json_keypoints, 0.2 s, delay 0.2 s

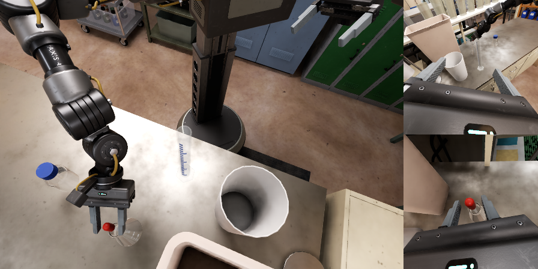R 563 -632 197, 66 -32 -68, -44 -90 0, 48. L 395 -55 462, 28 -88 -38, -92 -13 -38, 110. Camera 662 -471 753, -40 23 -89, 39 92 6
{"right": {"points": [484.2, -593.6, 278.7, 578.0, -601.8, 196.9, 547.9, -662.6, 196.6]}, "left": {"points": [360.8, 51.1, 507.1, 335.3, -63.5, 437.4, 454.3, -46.2, 486.6]}}

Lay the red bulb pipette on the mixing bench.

{"right": {"points": [484.2, -592.7, 279.9, 576.9, -603.9, 198.2, 548.9, -660.1, 198.3]}, "left": {"points": [360.8, 51.1, 507.9, 335.1, -63.7, 438.6, 454.3, -46.2, 487.5]}}
